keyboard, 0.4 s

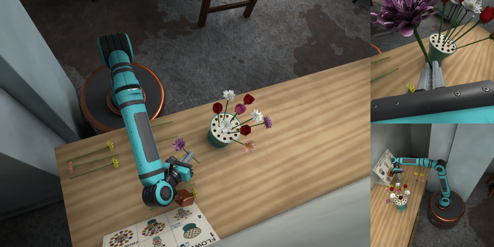R 123 937 238, 55 41 73, 80 -51 -31, 4. Base. Camera 1968, 10 92 37, 99 -11 0

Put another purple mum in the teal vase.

> d66 r32 w39 i23 e10 j10 z2
